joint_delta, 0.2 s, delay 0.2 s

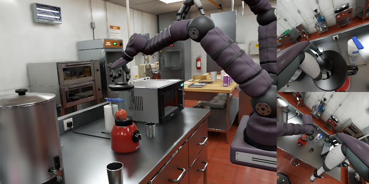R joints -54 1 5 81 -41 92 48, 409 -63 687, 0 0 -100, 100 0 0, 114, tips 15 -24 137, 21 109 141, 4 109 141, -13 110 136, -28 111 118. L joints -18 37 4 76 -53 44 68, 774 87 390, 11 -18 -98, -94 -34 -4, 29, tips 15 -9 140, 15 -69 140, 7 -37 65, -9 -37 57, -23 -35 52. Torso joints 579. Camera 65 1056 537, 52 -84 -17, -86 -51 -6

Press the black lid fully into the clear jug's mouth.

R501501500499500499499500 L523529532443546547450485t501478497i502521494m500500500r500500500l500500500
